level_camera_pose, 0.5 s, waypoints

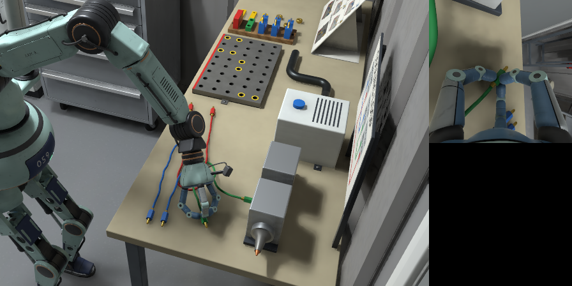R 16 1026 783, 21 71 -67, -74 -34 -58, 10, tips 0 -16 133, 6 3 131, -14 9 133. Base. Camera 1053, 3 69 72, 100 -4 0
R504757446521571433426466442010t500500500i500500500m500500500 B500500500

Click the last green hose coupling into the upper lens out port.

R508743454545564438445466424000t500504498m504497497
